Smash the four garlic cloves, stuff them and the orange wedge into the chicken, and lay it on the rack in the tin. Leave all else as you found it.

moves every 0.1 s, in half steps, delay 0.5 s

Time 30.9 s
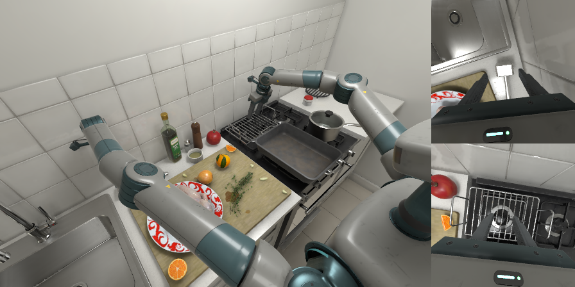C542 R548667490484597520579500561056e630597429 L384668386493600496453500588088e447603326

R501496497
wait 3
R502522499 L508526493501502502503
R502544499500502500500 L510552492501502502505
R502562499 L509570491
R500564500e484532504 L508570493
R500562500 L507566496
R502558499 L505556497
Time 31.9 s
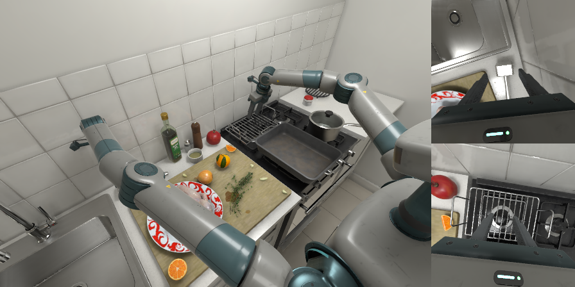C542 R547667490484597520579500561056e630597429 L384669386493600496453500588088e447603325

R503552498 L505536497
R503546498
R503530498
hold
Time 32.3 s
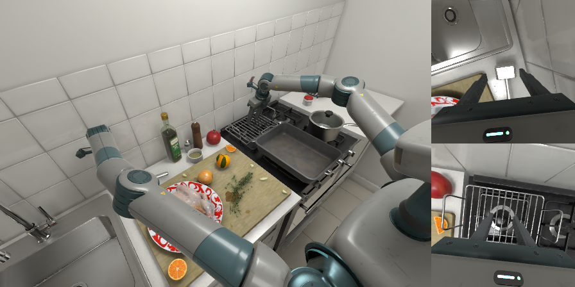C542 R547678491485597520580500560056e629603430 L385681385492600496453500589093e443608321

hold
L504496495
hold
hold
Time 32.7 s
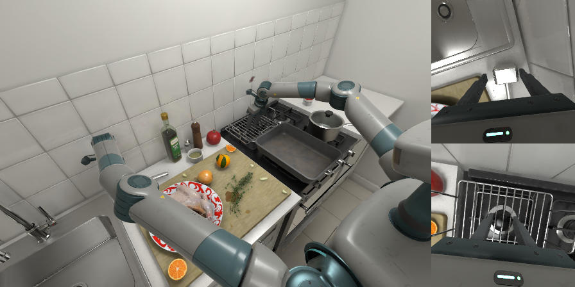C542 R547687491485597520580500560056e629607431 L385688386493600496453500589093e443610321

hold
hold
L507496496
L508494493
